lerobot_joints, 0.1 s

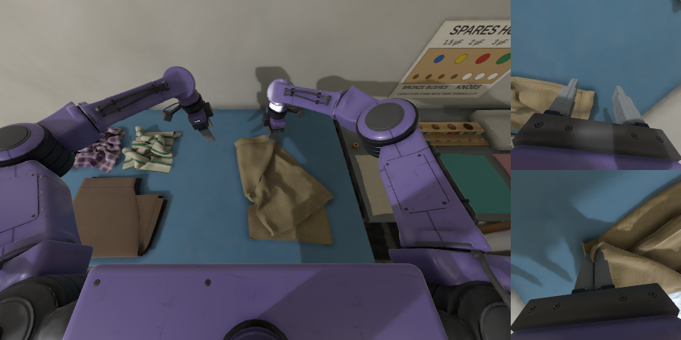R joints 96 6 52 51 -32 -76 -48, 621 -63 839, -3 10 -99, -97 -23 0, 6. L joints 92 40 81 83 -55 -89 -9, 583 170 911, 3 -17 -99, 97 22 0, 60. Torso joints 737. Base. Head 0 60. Camera 117 0 1436, 50 0 -87, 0 -100 0
{"right_j1.pos": 96.5, "right_j2.pos": 5.6, "right_j3.pos": 51.9, "right_j4.pos": 51.2, "right_j5.pos": -32.0, "right_j6.pos": -75.6, "right_j7.pos": -47.6, "right_grip.pos": 7, "left_j1.pos": 92.0, "left_j2.pos": 39.7, "left_j3.pos": 81.5, "left_j4.pos": 82.7, "left_j5.pos": -55.3, "left_j6.pos": -89.4, "left_j7.pos": -9.2, "left_grip.pos": 64, "t1.pos": 736.6, "forward.pos": 0.0, "left.pos": 0.0, "turn_left.pos": 0.0, "pan.pos": 0.0, "tilt.pos": 60.0}

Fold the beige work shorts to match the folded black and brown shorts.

{"right_j1.pos": 95.1, "right_j2.pos": 4.6, "right_j3.pos": 52.2, "right_j4.pos": 48.2, "right_j5.pos": -30.7, "right_j6.pos": -77.4, "right_j7.pos": -47.9, "right_grip.pos": 7, "left_j1.pos": 90.5, "left_j2.pos": 33.7, "left_j3.pos": 80.3, "left_j4.pos": 77.4, "left_j5.pos": -54.5, "left_j6.pos": -89.0, "left_j7.pos": -8.8, "left_grip.pos": 64, "t1.pos": 736.5, "forward.pos": -0.1, "left.pos": 0.0, "turn_left.pos": 0.0, "pan.pos": 0.0, "tilt.pos": 60.0}
